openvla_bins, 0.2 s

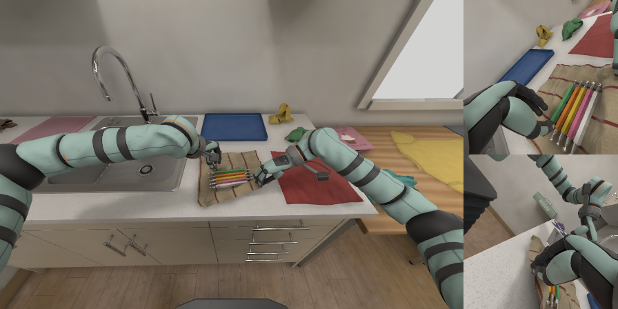R 97 92 489, -30 73 61, -94 -12 -32, 0, tips 12 40 101, 19 46 105, 4 46 105. L -52 33 503, 16 75 64, -27 66 -70, 18, tips 13 -24 104, 18 -55 105, 3 -55 105. Base. Head 0 35. Camera 1363, 0 -73 -68

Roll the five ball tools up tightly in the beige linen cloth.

128 128 128 128 128 128 0 128 128 128 128 128 128 128 128 128 133 126 136 127 113 109 58 128 128 128 128 129 128 128 129 128 128 128 128 128 128
